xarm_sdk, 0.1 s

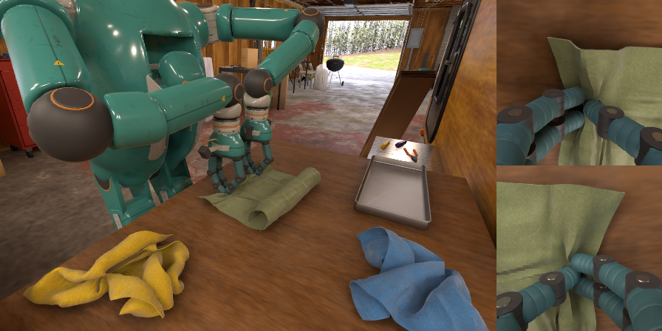R 313 -46 816, 0 0 -100, -100 -1 0, 0, tips 0 -8 144, 12 1 145, -12 1 146. L 315 85 818, 1 0 -100, 100 1 1, 0, tips 0 13 145, 12 -3 147, -12 -2 147. Base. Camera 655 -511 1138, -47 78 -41, 85 53 3
right.set_servo_cartesian([312.5, -45.9, 816.3, 179.8, 0.2, -89.5])
right.set_gripper_position(0)
right.move_thumb(0.0, -8.2, 144.3)
right.move_index(11.5, 1.4, 145.4)
right.move_middle(-11.5, 1.2, 145.5)
left.set_servo_cartesian([315.3, 84.6, 817.6, 179.7, 0.3, 90.6])
left.set_gripper_position(0)
left.move_thumb(0.0, 12.7, 145.4)
left.move_index(11.5, -3.0, 146.7)
left.move_middle(-11.5, -2.4, 146.8)
base.move(0.0, 0.0, 0.0)

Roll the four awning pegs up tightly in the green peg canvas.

right.set_servo_cartesian([311.8, -46.9, 813.3, 179.6, 0.0, -89.5])
right.move_thumb(0.0, 17.6, 128.5)
right.move_index(11.5, -18.2, 134.0)
right.move_middle(-11.5, -18.4, 134.1)
left.set_servo_cartesian([316.3, 84.7, 814.6, 179.7, 0.2, 90.6])
left.move_thumb(0.0, -3.3, 138.4)
left.move_index(11.5, 8.0, 140.7)
left.move_middle(-11.5, 8.6, 140.8)
base.move(0.1, 0.0, 0.0)
